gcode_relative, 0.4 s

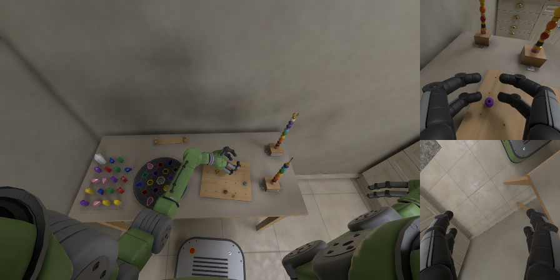R 300 -634 219, 0 0 -100, 51 86 0, 126, tips 18 -74 147, 18 74 147, -18 74 147, -18 -74 147. L 519 -105 67, 27 -80 -53, -95 -32 0, 27, tips 18 22 131, 18 -22 130, -18 -21 131, -18 21 131. Base. Camera 105 2 816, 58 4 -81, 6 -100 0

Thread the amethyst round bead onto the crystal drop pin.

T2 G91 G1 X0.9 Y-0.2 Z-29.8 A0.0 B0.0 C0.0 S27.1
